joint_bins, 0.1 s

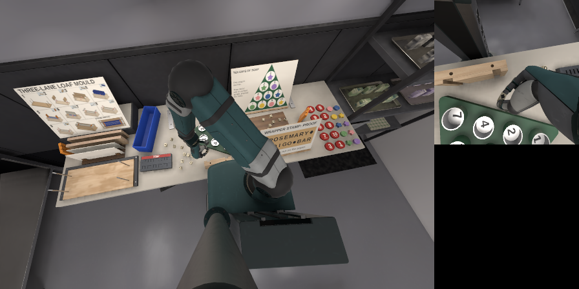R joints -51 48 121 24 -84, 282 222 85, 32 -56 -77, -65 46 -60, 5, tips 15 33 124, 16 61 125, 7 45 62. Torso joints 827. Base. Head -3 68. Camera -3 171 893, 37 -2 -93, -5 -100 0

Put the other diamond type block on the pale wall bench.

115 131 123 129 139 0 128 128 128 128 128 128 128 128 128 128 128 128 128 128 128
